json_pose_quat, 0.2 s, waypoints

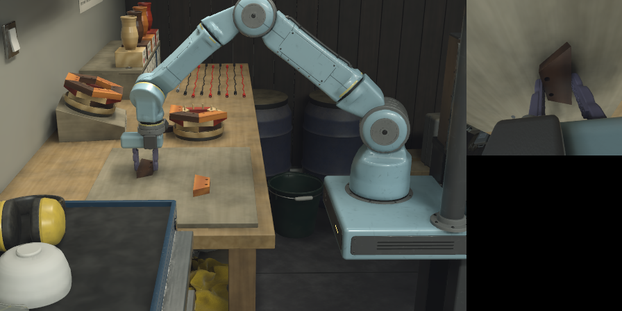R 635 -74 29, 0 0 -100, 100 0 0, 37. Camera 429 1436 603, 0 -94 -34, -100 0 0
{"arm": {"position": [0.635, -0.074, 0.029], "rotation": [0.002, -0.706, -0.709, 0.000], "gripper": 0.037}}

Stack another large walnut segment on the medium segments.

{"arm": {"position": [0.633, -0.078, 0.063], "rotation": [0.002, -0.709, -0.706, 0.000], "gripper": 0.000}}
